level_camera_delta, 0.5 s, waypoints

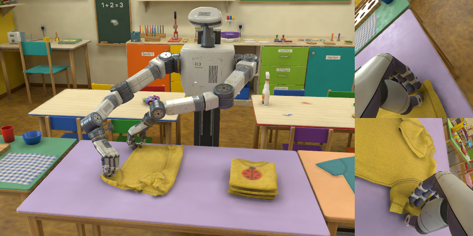R -292 735 1252, -13 97 -22, 85 -1 -52, 19, tips 15 30 124, 21 63 125, 4 65 125, -13 60 122, -28 64 109. L -200 735 1506, -1 100 0, 100 1 -10, 8, tips 15 -33 124, 21 -55 125, 4 -57 125, -12 -60 122, -28 -62 109. Camera 752, 0 37 93, 100 1 0

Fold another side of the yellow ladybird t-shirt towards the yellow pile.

R505503497501500500483t500509500i500491500m500492500r500488499l500490500 L506500499500500500492t500490500i500508499m500509500r500511500l500510500
